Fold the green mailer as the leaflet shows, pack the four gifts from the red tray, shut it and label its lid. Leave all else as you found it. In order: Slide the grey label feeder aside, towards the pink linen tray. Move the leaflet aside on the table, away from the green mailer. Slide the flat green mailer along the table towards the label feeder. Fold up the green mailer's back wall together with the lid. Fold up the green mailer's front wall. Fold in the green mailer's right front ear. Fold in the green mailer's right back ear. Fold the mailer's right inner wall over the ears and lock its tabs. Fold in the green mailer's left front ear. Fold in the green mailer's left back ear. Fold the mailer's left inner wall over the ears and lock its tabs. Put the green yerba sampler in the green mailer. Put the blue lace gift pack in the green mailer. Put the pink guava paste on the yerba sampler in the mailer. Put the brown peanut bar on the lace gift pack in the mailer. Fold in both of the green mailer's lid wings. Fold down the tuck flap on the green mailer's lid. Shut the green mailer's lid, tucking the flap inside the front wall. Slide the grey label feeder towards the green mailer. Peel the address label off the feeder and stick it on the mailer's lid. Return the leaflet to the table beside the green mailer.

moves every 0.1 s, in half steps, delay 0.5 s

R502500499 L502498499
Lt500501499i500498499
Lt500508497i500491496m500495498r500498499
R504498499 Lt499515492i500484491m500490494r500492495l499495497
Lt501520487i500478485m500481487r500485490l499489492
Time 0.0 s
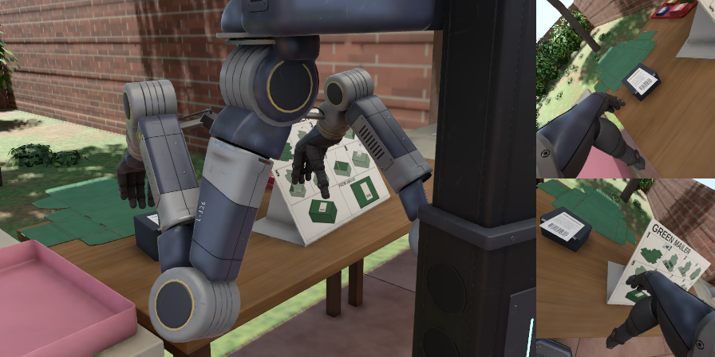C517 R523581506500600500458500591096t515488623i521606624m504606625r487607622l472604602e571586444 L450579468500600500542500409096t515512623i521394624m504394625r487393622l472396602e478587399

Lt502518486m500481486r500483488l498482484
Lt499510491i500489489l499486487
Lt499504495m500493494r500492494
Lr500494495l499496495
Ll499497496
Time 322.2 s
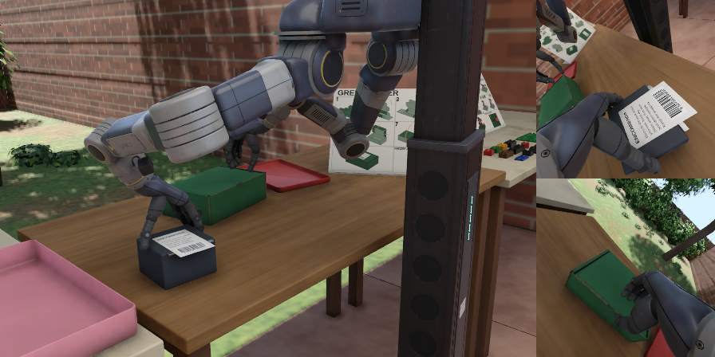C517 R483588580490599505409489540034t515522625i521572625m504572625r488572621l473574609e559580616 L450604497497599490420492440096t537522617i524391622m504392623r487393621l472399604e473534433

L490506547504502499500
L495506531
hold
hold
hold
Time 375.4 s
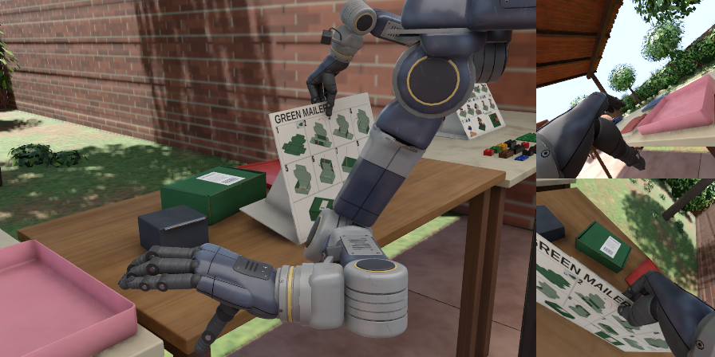C517 R536553572514598488423518561000t516539624i523551626m503552624r487551621l473553609e617516597 L473580384422562512561579491096t515512623i521396625m504394625r487393621l472396603e529587444

R480512517496500493500
R482510515495500494500
R489506509
R497502503
hold
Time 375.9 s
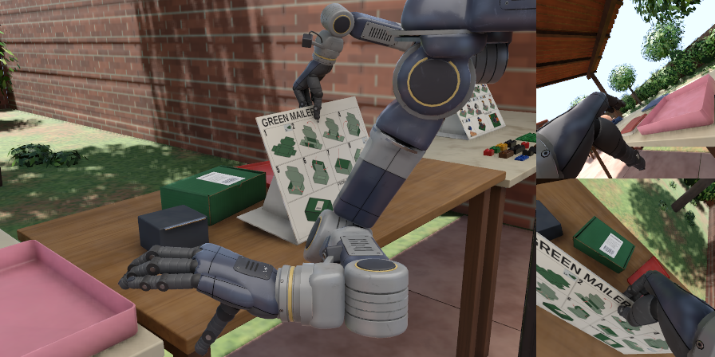C517 R529556578521596483425527560000t515539624i523551626m503552624r487551621l473553609e611516597 L473580384422562512561579491096t515512623i521396625m504394625r487393621l472396603e529587444

hold
Rt501514495i497491496m501496498r500499499
Rt500499500i500499500m500499500r500499500
Rt500498500i500501500m500502500r500501500l500502500
Rt500497500i501503500m500503500r500503500
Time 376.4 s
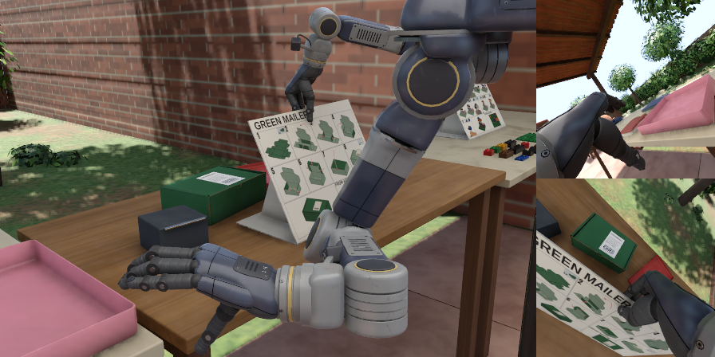C517 R526558580524595480425531559000t516539624i523551626m503552624r487551621l473553609e608517597 L473580384422562512561579491096t515512623i521396625m504394625r487393621l472396603e529587444

Rt500497500i501504500m500504500r500504500l500505500
Rt500494499i501513499m500508500r500510500l499509500
Rt500484500i500522499m500513501r500515500l500515500
Rt500478500i498530496m500523501r501518500l499520501
Rt500474501i497532496m500527501r500527500l499526500
Rt500474500i498527499m501530500r500523501l499523499
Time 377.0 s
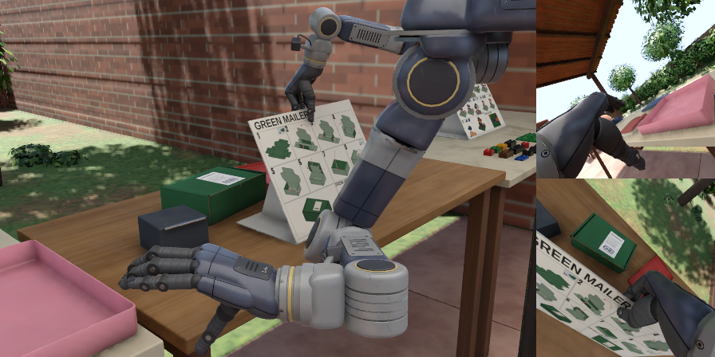C517 R526558580524595481425531559003t515535624i523552626m503555624r487554621l473555609e608517598 L473580384422562512561579491096t515512623i521396625m504394625r487393621l472396603e529587444

Rt500477500i499521501m501529500r500529500l500521495
R502500499t500484499r500518500l502513495
Rt500490498r500512499l501511494
Rt500495499i500503500r500507499
hold
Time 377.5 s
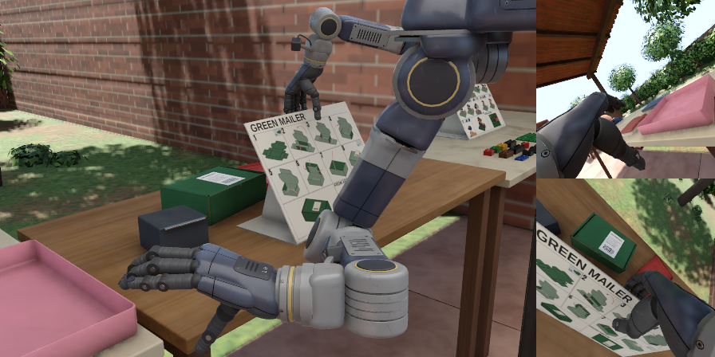C517 R526558580524595481425530559068t515506625i521592623m503587626r487585622l471587609e608517598 L473580384422562512561579491096t515512623i521396625m504394625r487393621l472396603e529587444

Rr500503500
hold
Rl499504498
hold
hold
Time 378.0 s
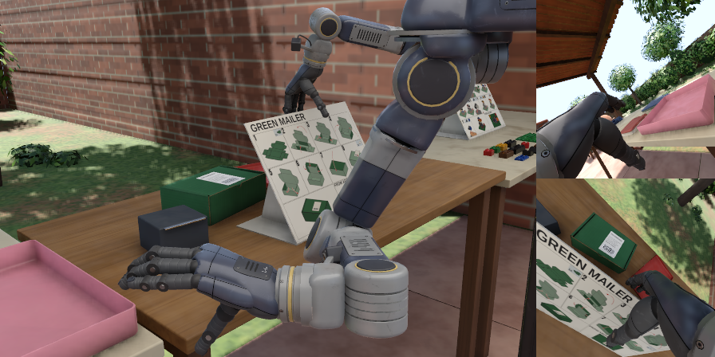C517 R526558580524595481425530559096t515489623i521605624m504606626r487605622l473600604e608517597 L473580384422562512561579491096t515512623i521396625m504394625r487393621l472396603e529587444

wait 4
R497490503
R488476510
R480466514e476476497
R482460513e482472497
R491454508500500500500
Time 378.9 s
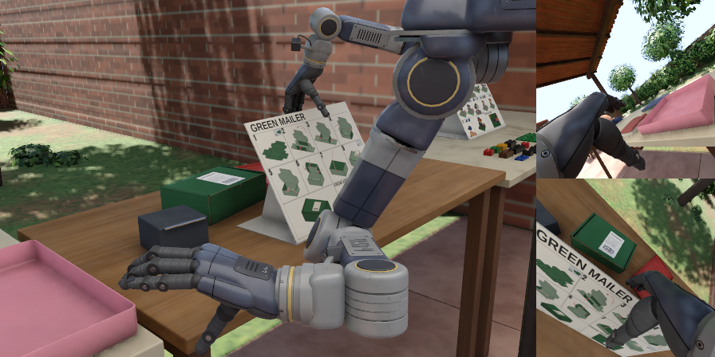C517 R526558580524595481425530559096t515488623i521605625m504606626r487607622l472605602e608517597 L473580384422562512561579491096t515512623i521396625m504394625r487393621l472396603e529587444

R500448500
R522436495
R548422491e513492500
R564428496e523506502
R566454507e535506502
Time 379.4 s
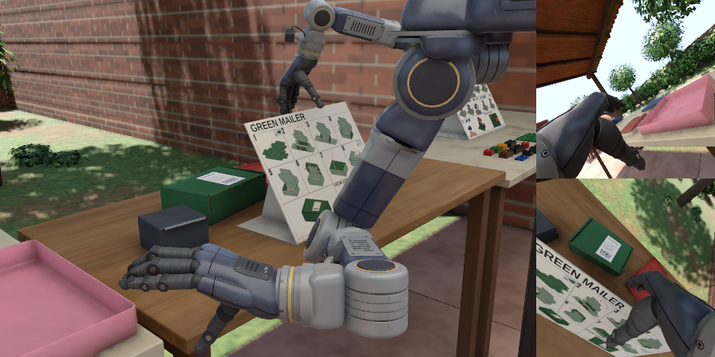C517 R522550583524595481426531559096t515488623i521605625m504606626r487607622l472605602e604511597 L472580384422562512561579491096t515512623i521396625m504394625r487393621l472396603e529587444

R552478511
R528492508
R510498502
hold
hold
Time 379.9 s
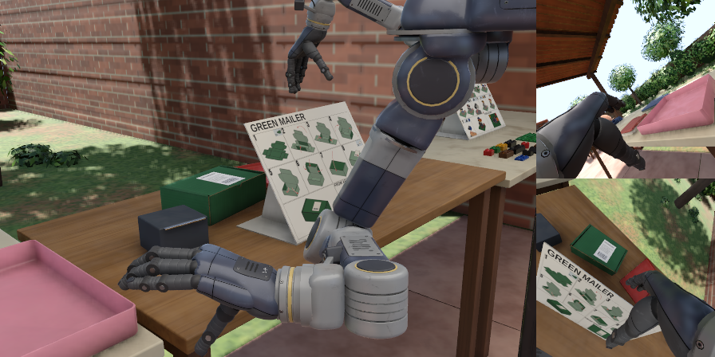C517 R530534582523595481425530559096t515488623i521605625m504606626r487607622l472605602e607509597 L473580384422562512561579491096t515512623i521396625m504394625r487393621l472396603e529587444

hold
hold
hold
hold
hold
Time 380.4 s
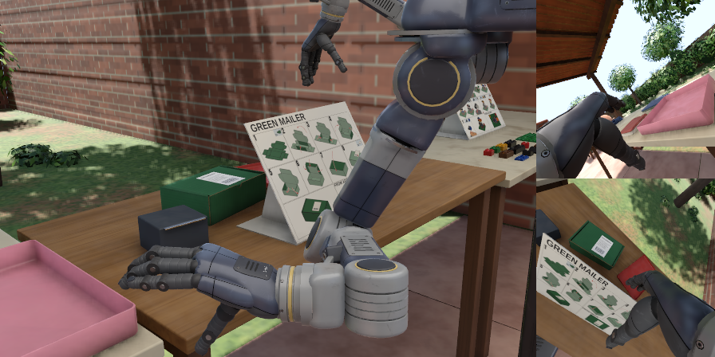C517 R537531584524595481426531559096t515488623i521605625m504606626r487607622l472605602e612510597 L473580384422562512561579491096t515512623i521396625m504394625r487393621l472396603e529587444

hold
hold
hold
hold
hold
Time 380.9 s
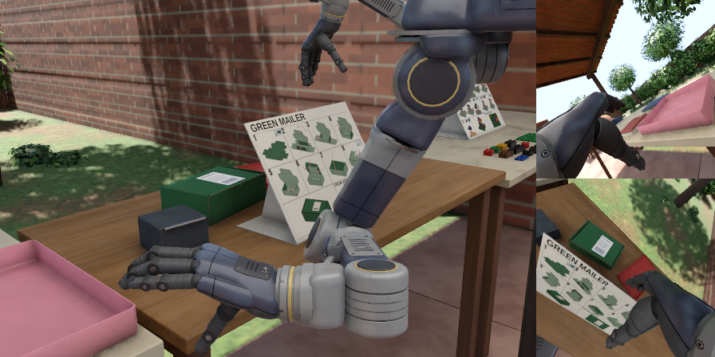C517 R537531584524595481426531559096t515488623i521605625m504606626r487607622l472605602e612510597 L473580384422562512561579491096t515512623i521396625m504394625r487393621l472396603e529587444

hold
hold
hold
hold
hold
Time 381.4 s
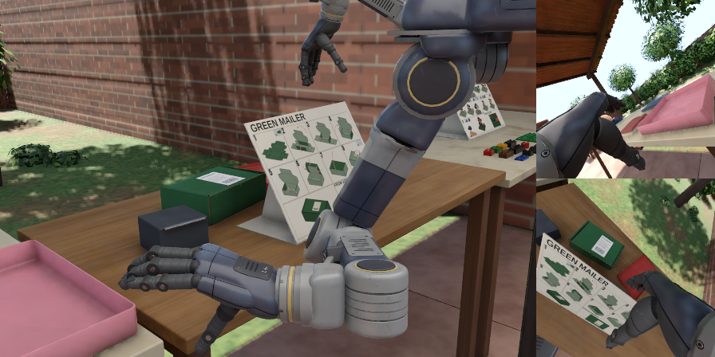C517 R537531584524595481426531559096t515488623i521605625m504606626r487607622l472605602e612510597 L473580384422562512561579491096t515512623i521396625m504394625r487393621l472396603e529587444

done
